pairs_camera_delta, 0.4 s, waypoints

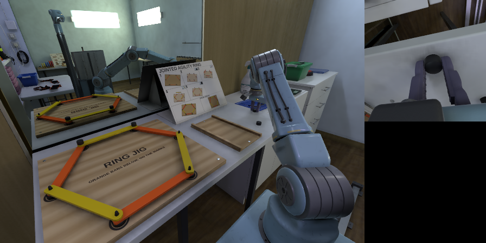R 415 -75 987, 3 89 45, 64 33 -70, 22. Base. Camera 399, -3 -90 -44

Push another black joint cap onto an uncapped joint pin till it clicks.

position x=-1 y=-24 z=-13 grip=-22 | base forward=+0 left=+0 turn_left=+0.0
